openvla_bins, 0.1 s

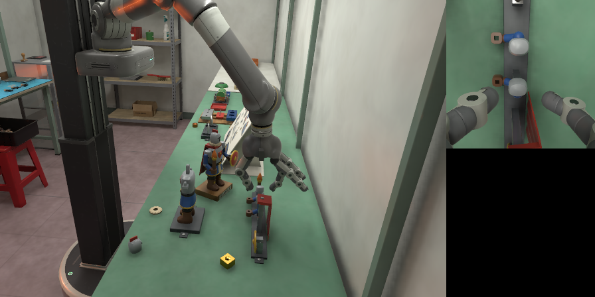R 118 111 990, 5 88 46, 99 1 -12, 48, tips 0 -37 176, 30 124 157, 0 34 178, -30 125 157. Camera 1425, 3 -91 -41

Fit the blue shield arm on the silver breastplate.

128 136 132 128 128 128 58 128 129 128 128 128 128 128 127 128 128 128 128
